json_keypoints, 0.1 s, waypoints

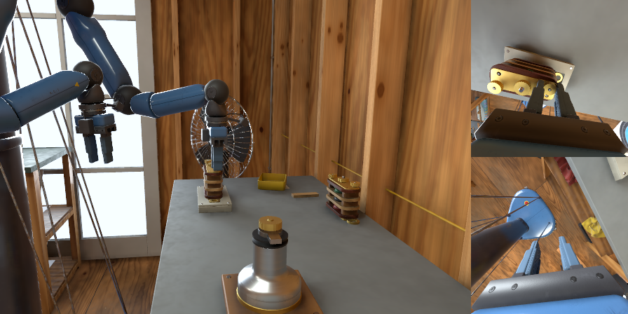R 197 -90 1033, 6 6 -100, 90 -43 3, 38. L 526 -30 989, 0 0 -100, 7 -100 0, 24. Base. Camera 440 -1072 1227, 13 97 -20, 99 -14 0
{"right": {"points": [190.2, -96.7, 1153.0, 170.8, -76.9, 1032.6, 223.6, -102.1, 1034.2]}, "left": {"points": [526.0, -29.3, 1109.1, 527.2, -51.6, 989.2, 524.2, -7.7, 989.0]}, "base": [0.0, 0.0, 0.000]}

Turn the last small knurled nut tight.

{"right": {"points": [190.9, -96.8, 1153.3, 171.4, -75.9, 1033.1, 224.2, -101.1, 1034.4]}, "left": {"points": [525.8, -28.3, 1109.2, 519.2, -52.6, 989.2, 532.3, -3.6, 989.2]}, "base": [-0.2, 0.0, 0.000]}
